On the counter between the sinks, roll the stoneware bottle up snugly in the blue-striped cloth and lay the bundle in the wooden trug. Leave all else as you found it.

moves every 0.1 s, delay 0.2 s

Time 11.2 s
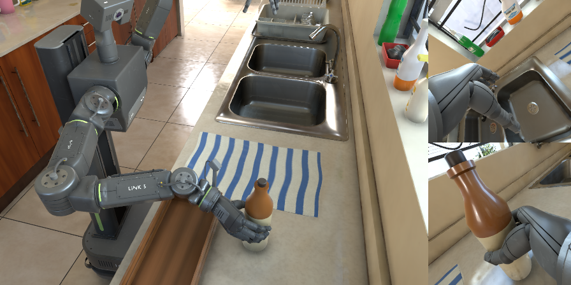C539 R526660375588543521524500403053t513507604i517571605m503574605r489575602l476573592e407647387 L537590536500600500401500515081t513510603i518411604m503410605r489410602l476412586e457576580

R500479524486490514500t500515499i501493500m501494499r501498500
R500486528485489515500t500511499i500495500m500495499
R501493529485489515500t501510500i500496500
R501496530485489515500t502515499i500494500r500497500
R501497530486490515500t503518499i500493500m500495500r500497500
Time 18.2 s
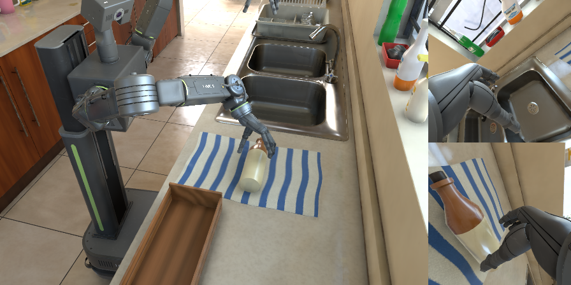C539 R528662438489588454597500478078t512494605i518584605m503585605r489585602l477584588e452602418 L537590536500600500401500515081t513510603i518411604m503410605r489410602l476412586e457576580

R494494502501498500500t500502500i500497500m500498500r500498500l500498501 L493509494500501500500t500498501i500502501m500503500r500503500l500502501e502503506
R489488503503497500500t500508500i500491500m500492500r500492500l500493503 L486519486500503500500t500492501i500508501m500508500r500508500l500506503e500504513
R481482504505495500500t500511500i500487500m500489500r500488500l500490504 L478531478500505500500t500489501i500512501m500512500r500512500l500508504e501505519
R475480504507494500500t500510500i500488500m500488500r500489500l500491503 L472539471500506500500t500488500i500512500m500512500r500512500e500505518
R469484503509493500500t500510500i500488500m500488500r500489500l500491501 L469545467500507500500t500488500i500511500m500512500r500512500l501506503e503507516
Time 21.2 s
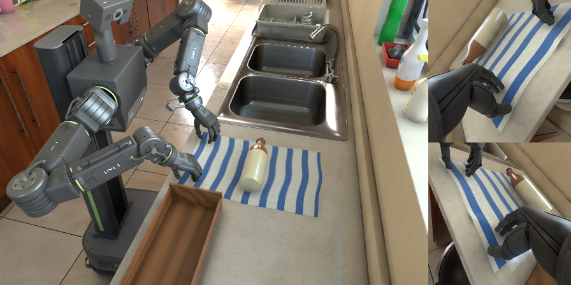C539 R477680432497599511596500527029t513518605i517561605m504560605r489561602l477563592e390651388 L490680478500600500417500556029t512482604i518439606m503440605r490439602l477437592e481596555

R503502502t500506500i500495500m500496501r500494500l500495500 L503503499t500495500i500506500m500505500r500505500l500504500
R504502502i500495500l500495500 L504503498i500506500r500505500l500505500
R504502502t500506500i500495500m500496501r500494500l500495500 L504503498t501494500i500507500m500505500r500505500l500505500
R504502502t500505500i500495500m500496501r500494500l500495500 L503503499i500507500m500505500r500505500l500505500
R504502502t500505500i500495500m500496501r500494500l500495500 L503503499t501495500i500507500m500505500r500505500l500505500
R503502502t500505500i500495500m500496501r500494500l500495500 L503503499t500495500i500507499m500505500r500505500l500505500
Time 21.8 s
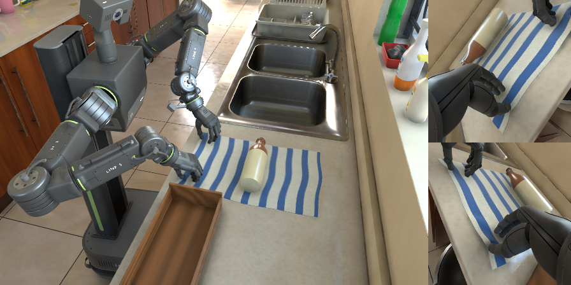C539 R478680432497599511596500527019t513524605i517556605m504556605r489555602l477558592e391649388 L491680477500600500417500556021t512479605i517445606m503445605r490444602l477442592e482597555

R503502502t500505500i500495500m500496501r500494500l500495500 L503503499t500495500i500507499m500505500r500505500l500505500
R502501501t499506500i500495500m500496501r500494500l500495500 L503502499t500494500i500507500m500505500r500505500l500506500
R502501501t499506500i500494500m500496501r500494500l500495500 Lt500494500i500505500m500505500r500505500l500506500
R502501501t500506500i500494500m500495500r500494500l500495500 L502502500t501494500i500505499m500505500r500505500l500506500
R502499501t500507499i500494499m500495500r500494499l500495500 L502500500t501493500i500506499m500505500r500506500l500506500
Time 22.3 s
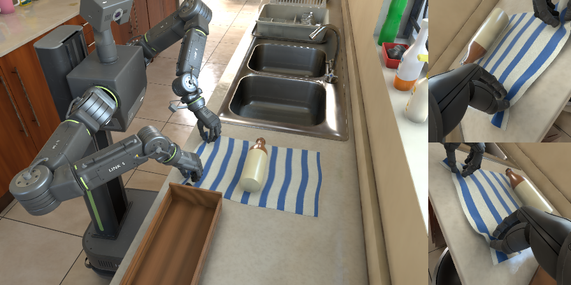C539 R479679433497599511596500527005t513530605i517548606m504548605r489546603l477550592e393648387 L493680476500600500417500556008t512474605i517455606m503452605r490452602l477449592e482597554

R506492500t500508499i500493498m500495500l500495500 L506493499t500493500m500505500r500506500l500506500
R511483498t500505499i500493498m500494500l500495500 L512484497t500492500m500506500r500506500l501506500
R517472496m500493499l500495500 L518472496t500490499
R520466496t501511497m500496498l500497500 L520465496t501489497i499504499m500502499
R519468496t501518495i499494498m500495497 L518467496t502481494i499507497m500505497e496493505
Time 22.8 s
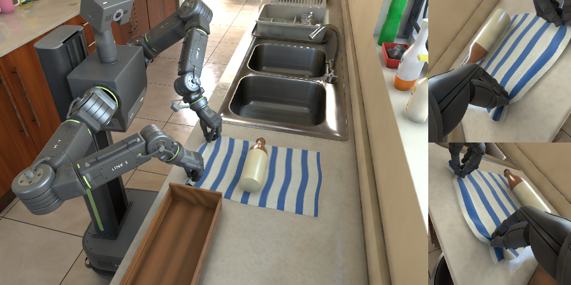C539 R482677432497599511596500527000t512534606i518542605m504543606r489539602l477543592e395646387 L495678475500600500417500556000t512469606i518459605m503459606r489460603l476458592e482597555

R515474497t502523492i499492496m501495496 L515474497t503476492i499510496m501507497e497495502
R509485498m501493496 L509484498i499511495m501507497
Ri498491496
R500497501
Li496506497
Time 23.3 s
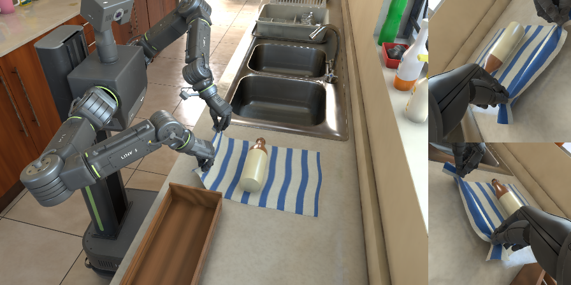C539 R489665430496599511596500527000t513536605i519541605m504544607r489538602l477540592e403638387 L503666473500600500417500556000t512465606i521461604m503459607r490462603l477461592e481595558

hold
L499500501
hold
hold
R499500502 L498500502
hold
